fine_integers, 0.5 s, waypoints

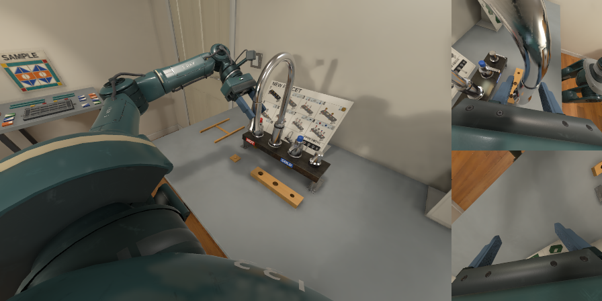R 417 -308 394, 0 1 -100, 42 91 1, 110. L 467 330 311, 5 -79 -61, -100 -6 0, 52. Base. Head 47 40. Camera 87 63 534, 52 56 -64, 73 -68 0
41743,-30787,39392,6741,30677,105,11000,46703,32977,31146,17396,-16281,8459,5211,0,0,0,8232,6998

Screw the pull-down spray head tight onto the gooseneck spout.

41760,-30808,39375,6742,30687,108,11000,46530,32845,31070,13735,-18747,6597,3810,4,-3,1,8205,6994
